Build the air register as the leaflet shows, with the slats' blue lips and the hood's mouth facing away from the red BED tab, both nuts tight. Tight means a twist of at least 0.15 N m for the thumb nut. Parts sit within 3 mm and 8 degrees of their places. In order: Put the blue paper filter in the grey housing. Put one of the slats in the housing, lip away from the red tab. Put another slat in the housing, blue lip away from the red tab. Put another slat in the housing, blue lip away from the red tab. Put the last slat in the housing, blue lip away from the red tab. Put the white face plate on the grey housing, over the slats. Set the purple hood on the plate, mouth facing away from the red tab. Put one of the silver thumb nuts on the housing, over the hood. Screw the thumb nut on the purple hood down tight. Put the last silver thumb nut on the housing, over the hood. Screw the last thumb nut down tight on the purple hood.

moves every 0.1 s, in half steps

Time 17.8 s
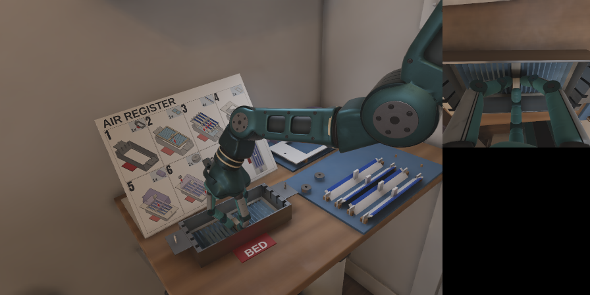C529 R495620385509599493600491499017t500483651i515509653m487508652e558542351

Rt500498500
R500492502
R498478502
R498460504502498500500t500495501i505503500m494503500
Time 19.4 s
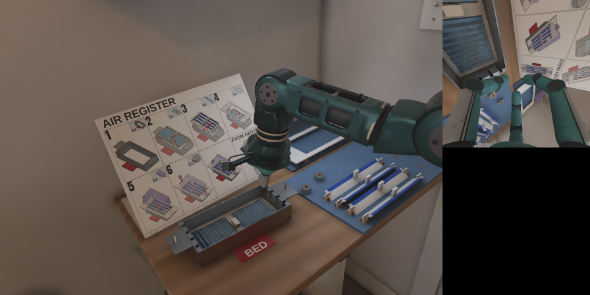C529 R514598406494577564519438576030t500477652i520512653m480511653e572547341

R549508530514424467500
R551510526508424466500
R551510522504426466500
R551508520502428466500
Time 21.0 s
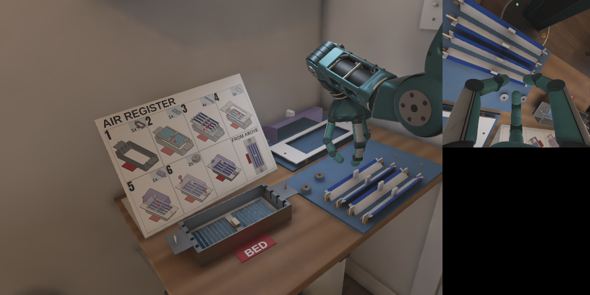C529 R569600410504594467418484446030t500477652i520512653m480511653e574544356

R567500475451430480500
R563508473451436484500
R557518471455446486500
R545524472466460490500
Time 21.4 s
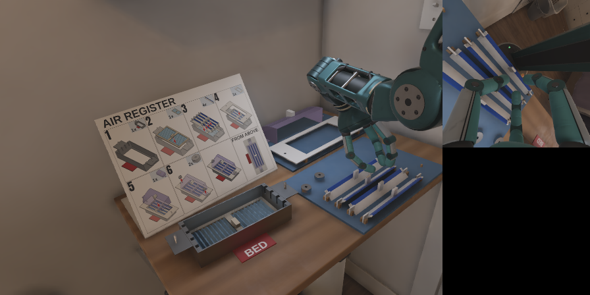C529 R583603403534576445445469423030t500477652i520512653m480511653e573543359

R527528477484480495500
R513524485
R504512492500500500500
hold
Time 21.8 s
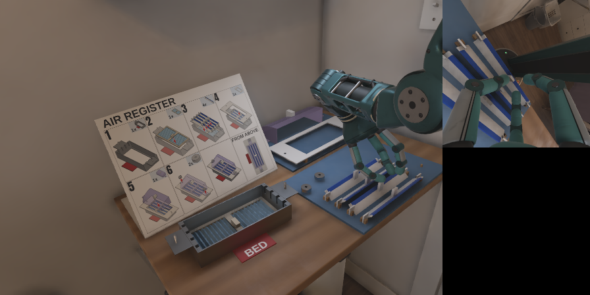C529 R586606400538573443448466421030t500477652i520512653m480511653e574544358

hold
hold
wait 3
R502512494
R505524486
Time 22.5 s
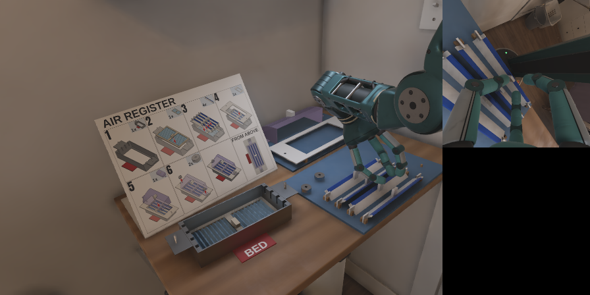C529 R586607400538573443448466421030t500477652i520512653m480511653e574544357

R507530482
R509530484
R509526488
R506518490
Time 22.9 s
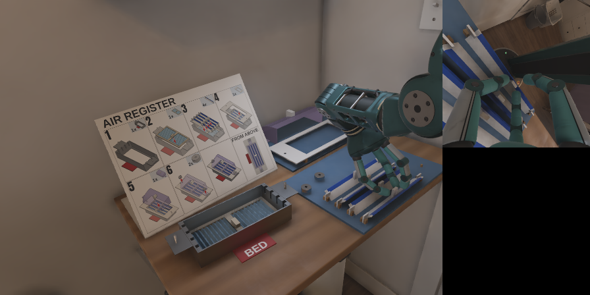C529 R588614396538573443448466421030t500477652i520512653m480511653e575544356

R504510494500498500500
hold
hold
R500500500t500503500i497498500m503498500
Rt500505500i495497500m505497500
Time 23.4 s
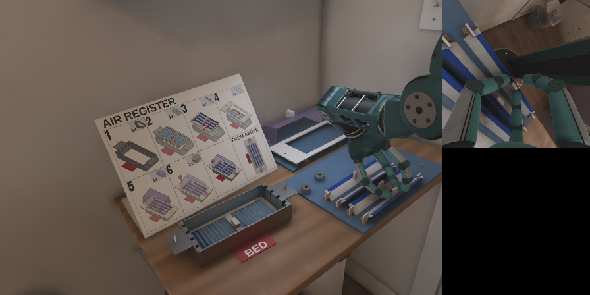C529 R588615396538573444449466421029t500477652i520511653m480511653e575545355

Rt500505500
Rt500505500i495497500m505497500
Rt500505500i495497500m505497500
Rt500501500i495497500m501499500
